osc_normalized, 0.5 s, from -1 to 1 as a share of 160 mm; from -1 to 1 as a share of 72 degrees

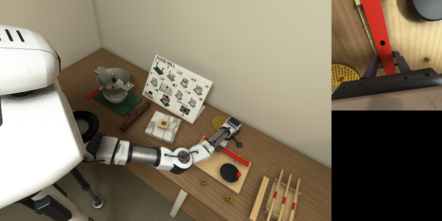R 892 -143 809, 0 0 -100, -91 -42 0, 48. Base. Camera 267 -420 1786, 38 52 -77, 86 -51 8

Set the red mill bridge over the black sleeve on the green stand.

[0.000, 0.000, 0.000, 0.000, 0.000, 0.000, 1.00, 0.000, 0.000, 0.000]
